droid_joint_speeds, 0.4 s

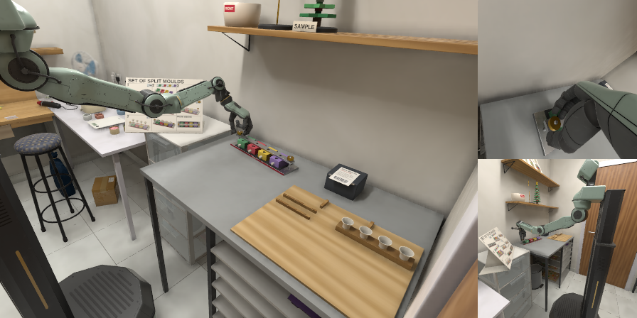R joints 11 60 41 -30 -79 54, 849 -235 74, 0 0 -100, 42 -91 0, 37, tips 19 28 148, 31 84 150, 8 84 150, -13 49 78. Torso joints 594. Base. Camera -188 -947 594, 72 50 -48, 58 -81 3

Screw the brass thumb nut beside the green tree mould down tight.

[0.06, -0.14, 0.32, 0.21, 0.06, -0.50, 0.68, 0.000, 0.000, 0.000, 0.000, 0.000, 0.000, 0.000, 0.000, 0.000, 0.000, 0.000, 0.004, 0.000, 0.000, 0.000, 0.000]
